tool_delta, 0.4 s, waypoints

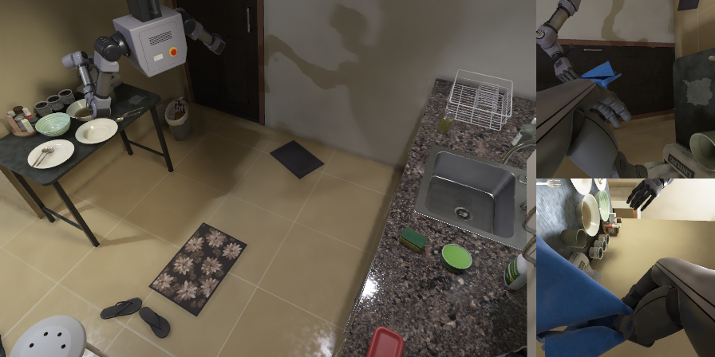R -764 990 2311, -61 59 53, -70 -8 -71, 0, tips 19 42 123, 21 58 128, 5 51 128, -11 47 121, -28 48 110. L -1064 1060 1926, -37 66 66, -87 0 -49, 60, tips 15 -9 124, 24 -84 125, 5 -84 125, -14 -85 122, -36 -85 110. Base. Camera 1392, 0 73 69, 100 0 0

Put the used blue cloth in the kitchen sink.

R500499500500500500500t501530483i498471488m500486492r500500500l500500500 L500499500500500500501t500500500i500500500m500500500r500500500l500501500 B475423421
